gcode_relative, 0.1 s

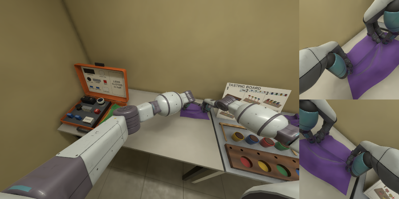R 661 -544 820, 0 -1 -100, 99 -10 1, 0, tips 24 49 151, 30 70 153, 6 61 154. L 712 -381 820, 0 1 -100, -90 44 0, 0, tips 20 -41 152, 28 -60 154, 6 -64 152. Base. Head -5 45. Camera 142 -6 1524, 70 -6 -71, -9 -100 0

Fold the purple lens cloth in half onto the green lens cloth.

T1 G91 G1 X0.0 Y-0.1 Z0.5
T2 G91 G1 X-0.3 Y0.0 Z1.0 A0.0 B0.0 C0.0 S0.0
